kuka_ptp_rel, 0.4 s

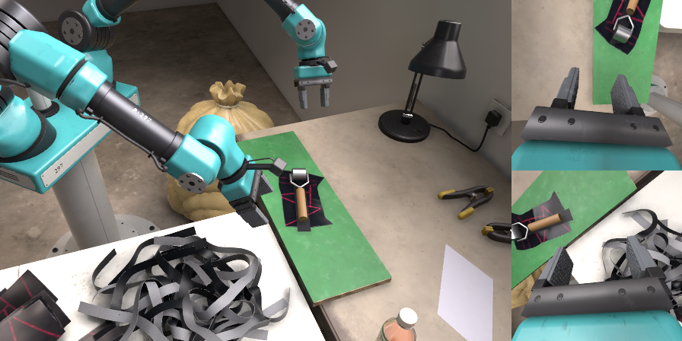R joints 4 44 85 158 -20 -5, 771 -190 188, 52 14 -84, 25 -97 -1, 82. L joints 0 46 78 11 40 113, 764 228 188, 30 -44 -85, -83 -56 0, 50. Camera 984 -768 858, -27 68 -68, 92 38 2

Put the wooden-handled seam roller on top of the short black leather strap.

END
